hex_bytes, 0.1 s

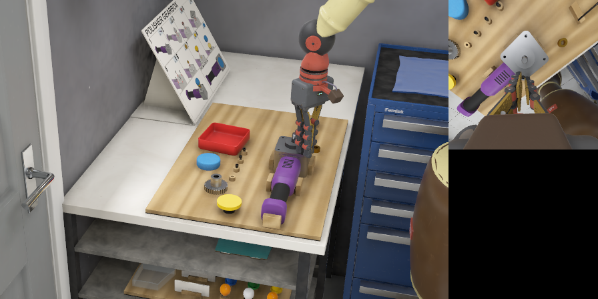R 221 847 1585, 0 100 0, 80 0 60, 6. Base. Camera 943, 1 48 88, 100 -2 0

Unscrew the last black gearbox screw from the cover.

8048177FF7F080255DFFB800800800
